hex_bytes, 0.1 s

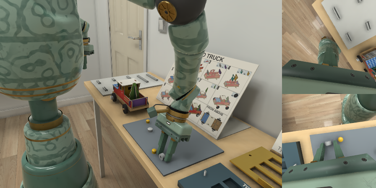R 75 428 528, -25 95 -16, -54 0 84, 29. L -310 306 1103, -2 100 1, 94 2 -35, 0. Base. Camera 450, 0 39 92, 100 0 0

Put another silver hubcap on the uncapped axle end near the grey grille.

800800800800800800FFF800800800800800800FF5800800800
